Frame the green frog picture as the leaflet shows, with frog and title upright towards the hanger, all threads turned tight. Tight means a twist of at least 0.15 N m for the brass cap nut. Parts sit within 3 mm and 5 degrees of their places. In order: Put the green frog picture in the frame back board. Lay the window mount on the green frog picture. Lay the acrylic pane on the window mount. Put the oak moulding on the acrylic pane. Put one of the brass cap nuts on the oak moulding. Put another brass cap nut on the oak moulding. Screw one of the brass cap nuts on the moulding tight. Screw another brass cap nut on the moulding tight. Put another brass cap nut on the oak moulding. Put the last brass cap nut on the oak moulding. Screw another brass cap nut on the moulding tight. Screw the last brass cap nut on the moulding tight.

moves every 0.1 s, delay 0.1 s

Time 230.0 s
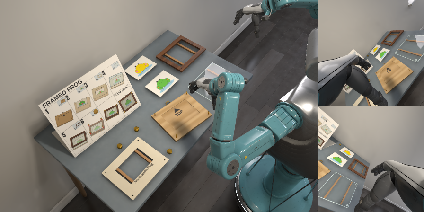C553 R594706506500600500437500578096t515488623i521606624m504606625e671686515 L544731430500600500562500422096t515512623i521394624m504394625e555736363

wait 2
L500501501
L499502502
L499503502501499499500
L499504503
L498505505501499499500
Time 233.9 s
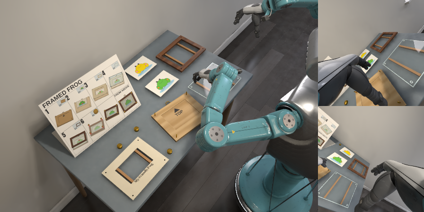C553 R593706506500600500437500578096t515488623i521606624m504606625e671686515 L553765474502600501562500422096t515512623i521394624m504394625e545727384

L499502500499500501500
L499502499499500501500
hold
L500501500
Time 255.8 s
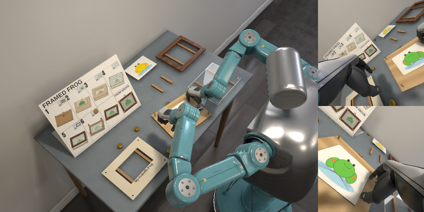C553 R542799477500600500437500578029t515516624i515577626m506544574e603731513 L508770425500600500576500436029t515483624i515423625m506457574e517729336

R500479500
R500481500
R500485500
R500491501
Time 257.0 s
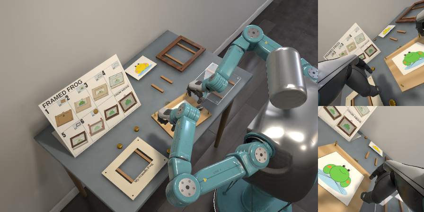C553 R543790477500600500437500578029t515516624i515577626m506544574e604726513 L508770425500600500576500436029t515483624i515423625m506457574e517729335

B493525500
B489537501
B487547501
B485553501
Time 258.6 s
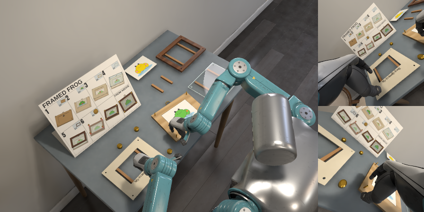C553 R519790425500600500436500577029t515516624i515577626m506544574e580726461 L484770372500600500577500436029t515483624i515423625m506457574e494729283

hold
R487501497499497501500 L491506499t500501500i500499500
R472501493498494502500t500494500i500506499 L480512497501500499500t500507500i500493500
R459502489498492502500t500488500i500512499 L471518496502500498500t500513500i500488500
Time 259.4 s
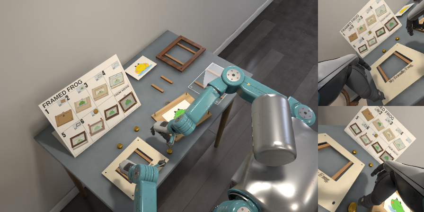C553 R496791419496600495425501566054t515500624i515594625m506544574e572734452 L467781370503600503577499436053t515500625i515406625m506457574e495735280

R494500499e499505499 L465522495502500499500
R499500500500499501500 L470519496502500499500
L477514497
L488508499501500500500
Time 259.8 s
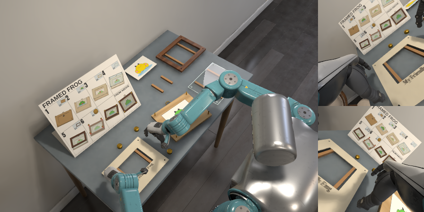C553 R493791418495600494423500564055t515499624i515594625m506544574e572735452 L453790368505600505577499436055t515501624i515406625m506457574e494737281

hold
hold
hold
hold
hold
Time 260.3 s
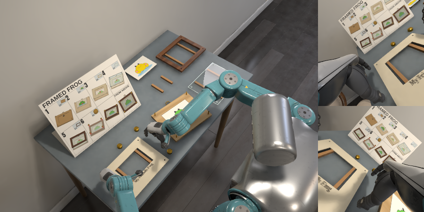C553 R493791418495600494423500564055t515499624i515594625m506544574e572735452 L451791368505600506577500436055t515501624i515406625m506457574e494737281

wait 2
R500512499e499516501 L500512500
R499524499e499531501 L500524500
R499527500500501500500e500533500 L499527500
R500522499e501527499 L500522501
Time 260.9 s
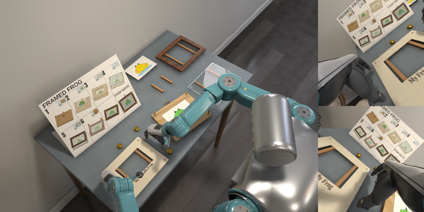C553 R493798418495600494423500564055t515499624i515594625m506544574e571745452 L451798368505600506577500436055t515501624i515406625m506457574e493739282

R500515498e500520498 L501515501
R498510498e500513498 L501508502
R497504498 L502504502
R497500497 L503501503
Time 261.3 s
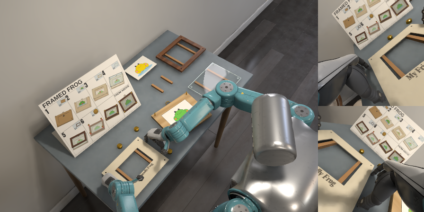C553 R493804418495600494424500565055t515499624i515594625m506544574e571751451 L451803369505600506577500436055t515501624i515406625m506457574e493740283

R498500497 L502500503
R498500497 L502500503
Rt503500500 Lt502499500i501500500
Rt503501501 Lt503499500
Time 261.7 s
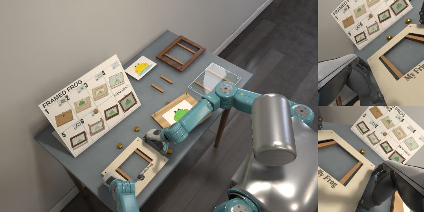C553 R492804417495600494424500565055t512499624i514594625m506544574e571751450 L452804369505600506577500436055t513501624i514406625m506457574e493740283

Rt504501501 Lt504499500
Rt505501501
Ri502500501 L501499502t505500500i502500500
R499498498t506501500 L501497502
R499495498 L501494502i502500501
R499490498t503500500i501499500 L502490502t506500501i503500501
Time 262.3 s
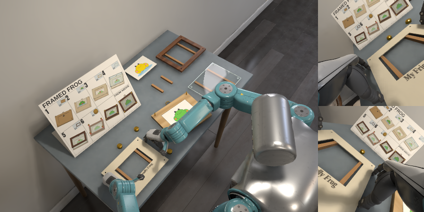C553 R492802417495600494424500565055t513500624i515595626m506544574e571751450 L452802369505600506577500436055t513501624i514405625m506457574e493740283

R500485498t502499500m500500499 L502485502
R500475498t502500500 L502475502e502491497
R499467497i501499500 L502467502t506500500i502501500
R499468497 L502468502t502499500i500501500m500500499
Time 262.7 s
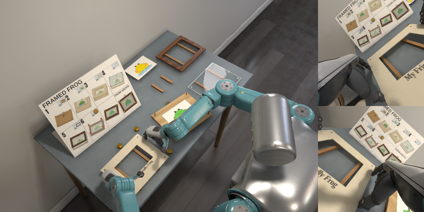C553 R492793417495600494424500565055t512499624i514594625m506544573e571746450 L452793369505600506577500436055t515501625i516406626m506457574e493737282

R499475497 L502475502t501499500
R499485498t503501500m500500499 L501485502m500500498
hold
hold
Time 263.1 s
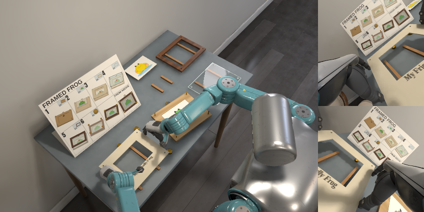C553 R492786417495600494424500565054t512500624i514594625m506544572e570742450 L452786369505600506577500436054t513501624i514406625m506457572e494736282

Rt503501501
R501499499 L502499503
R508499507 L508499512501501500500
R517499518499501500500 L516499524500502500500
R525500528499503500500e521498530 L524499535500503500500
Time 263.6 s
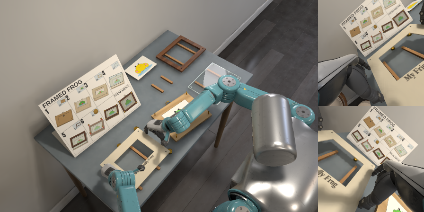C553 R496786421495600494424500565054t512500624i514594625m506544572e573743455 L455786374505600506576500435054t513501624i514406625m506457572e492735285

R531500534500503500500e527497535 L528499541500504500500
R533499536500503500500e531499535 L530499544501504500500e488488534
R534500537500503500500e534501533 L531499545501504500500
R534500537500503500500e536501531 L531499545500504500500
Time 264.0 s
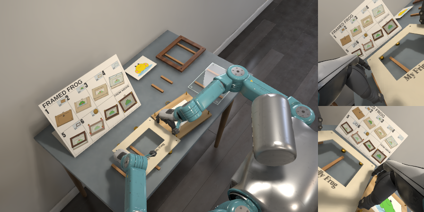C553 R512786439494600495428499570054t512500624i514594625m506544572e587742470 L469786394505600506572500431054t513501624i514406625m506457572e487731299

R534500536499503500500e537501528 L531500544500503500500
R533499536499503499500e538500525 L530500545501503500500
R533499537500503499500e540500522 L531499545501504500500
R534499536500503500500e543500520 L531499544500504500500
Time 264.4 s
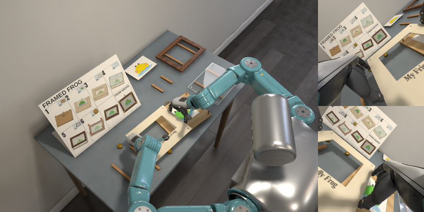C553 R526786455494600495432500573054t512500624i514594625m506544572e604743481 L481786412505600505569500428054t513500624i514406625m506457572e485728317

R534500536500503500500e544500517 L531499544500504499500
R533500536500503500500e545500514 L531499544501504499500
R533500536500503499500 L531499544501504500500
R533500536499503499500 L531499545501504500500
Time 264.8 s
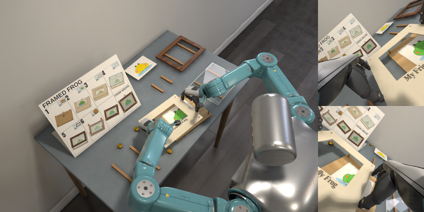C553 R539786469494600495435500576054t512500624i514594625m506544572e623743487 L492786428506600505566500425054t513500624i514406625m506457572e487726337

R532502535499503500500 L530501543501503500500
R525509527 L524509533501502500500e512503535
R516516517500501500500 L517516522501502500500
R507518507 L509518512
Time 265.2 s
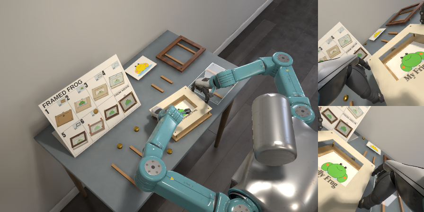C553 R550790481494600495438500578054t512500624i514594625m506544572e638745488 L502790442506600505563500422054t513500624i514406625m506457572e492728351

R501516502 L504516505
R500509499 L502509502
R499503498
hold
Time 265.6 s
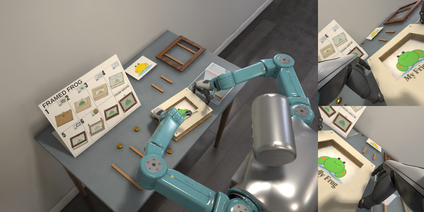C553 R551794482494600495438500578054t512500624i514594625m506544572e639747488 L503794443506600505563500422054t513500624i514406625m506457572e492731353

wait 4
R499502498 L502501500
R500504498 L503503500
hold
L502501501
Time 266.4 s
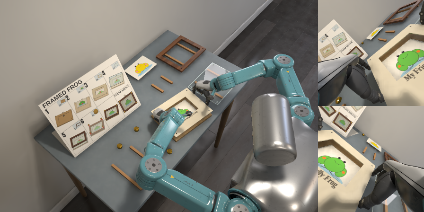C553 R551795481494600495438500578054t512500624i514594625m506544572e640748488 L503795443506600505563500422054t513500624i514406625m506457572e492732353

R499500498
hold
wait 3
L502500500499500499500
R499501499 L502501500
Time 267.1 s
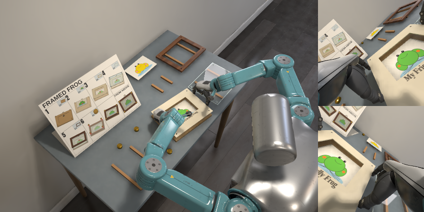C553 R551795481494600495438500578054t512500624i514594625m506544572e640748488 L503796442506600505563500422054t513500624i514406625m506457572e492732353

R499503499 L502502501
R499504499 L502503501
R499503498 L502504501
R499503498 L502504501
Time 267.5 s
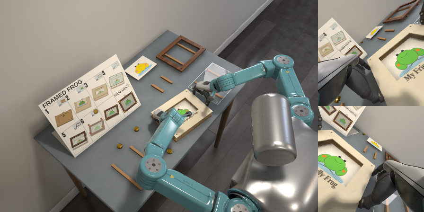C553 R551797482494600495438500578054t512500624i514594625m506544572e640748488 L503797442506600504563499423054t513500624i514406625m506457572e492732353

R499504498500499500500 L502504501
R499504499 L502503501
R499503499 L501503501
R499502498 L501502501
